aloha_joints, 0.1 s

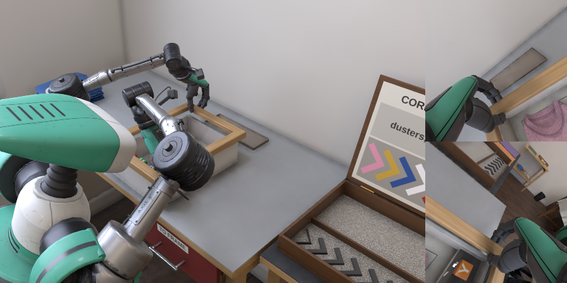R joints 147 -6 -96 84 -62 115 -19, 419 86 129, -4 9 -100, 24 -97 -10, 22, tips 15 29 125, 24 66 125, 7 67 125, -10 43 56, -22 42 51. L joints 127 58 -86 84 75 -84 39, 659 349 130, -9 0 -100, -97 -25 9, 22, tips 15 -27 125, 24 -64 125, 8 -64 125, -10 -43 56, -22 -42 51. Torso joints 89. Base. Camera 17 -792 873, 44 70 -56, 86 -52 2
[2.208, 1.018, -1.509, 1.472, 1.313, -1.464, 0.680, 0.23, 0.015, -0.027, 0.125, 0.024, -0.064, 0.125, 0.008, -0.064, 0.125, -0.010, -0.043, 0.056, -0.022, -0.042, 0.051, 2.564, -0.108, -1.684, 1.474, -1.079, 2.002, -0.329, 0.23, 0.015, 0.029, 0.125, 0.024, 0.066, 0.125, 0.007, 0.067, 0.125, -0.010, 0.043, 0.056, -0.022, 0.042, 0.051, 0.089, 0.000, 0.000, 0.000]

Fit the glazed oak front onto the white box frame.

[2.208, 1.026, -1.505, 1.468, 1.314, -1.466, 0.665, 0.08, 0.018, -0.059, 0.112, 0.022, -0.048, 0.120, 0.006, -0.051, 0.120, -0.011, -0.043, 0.056, -0.022, -0.042, 0.051, 2.563, -0.118, -1.679, 1.467, -1.077, 2.001, -0.325, 0.08, 0.015, 0.061, 0.112, 0.022, 0.052, 0.120, 0.005, 0.053, 0.119, -0.010, 0.043, 0.056, -0.021, 0.042, 0.051, 0.089, 0.000, 0.000, 0.000]
